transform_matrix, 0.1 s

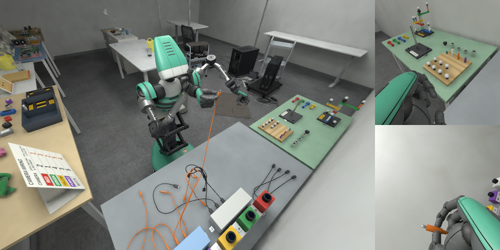R 629 -80 1373, 85 50 19, 50 -86 1, 0, tips 18 35 106, 20 55 108, 7 45 62, -10 43 56, -22 42 51. L 441 470 990, 44 -20 -88, -42 -91 0, 14, tips 17 -27 107, 17 -68 108, 6 -43 74, -10 -40 66, -21 -39 59. Base. Camera 1018 -560 1748, -58 45 -68, 60 80 2
right matrix: -0.165 0.505 0.847 0.629 -0.087 -0.863 0.497 -0.080 0.982 0.008 0.186 1.373; gripper: 0.000; thumb: 0.018 0.035 0.106; index: 0.020 0.055 0.108; middle: 0.007 0.045 0.062; ring: -0.010 0.043 0.056; little: -0.022 0.042 0.051
left matrix: 0.793 -0.421 0.440 0.441 -0.371 -0.907 -0.200 0.470 0.483 -0.005 -0.876 0.990; gripper: 0.014; thumb: 0.017 -0.027 0.107; index: 0.017 -0.068 0.108; middle: 0.006 -0.043 0.074; ring: -0.010 -0.040 0.066; little: -0.021 -0.039 0.059
base: 0.000 0.000 0.000

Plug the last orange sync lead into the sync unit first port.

right matrix: -0.164 0.512 0.843 0.626 -0.097 -0.859 0.503 -0.079 0.982 0.001 0.191 1.379; thumb: 0.020 0.045 0.101; index: 0.021 0.044 0.102; ring: -0.010 0.044 0.056
left matrix: 0.793 -0.421 0.440 0.440 -0.371 -0.907 -0.200 0.470 0.484 -0.005 -0.875 0.990; gripper: 0.013
